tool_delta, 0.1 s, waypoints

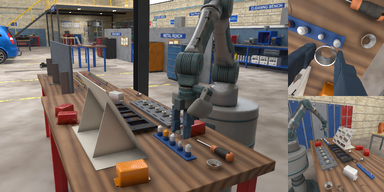R 149 347 788, 0 100 -1, 51 -1 -86, 45. Base. Camera 1301, 0 25 97, 100 -1 0

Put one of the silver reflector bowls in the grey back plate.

R537440499501501500493 B500500500
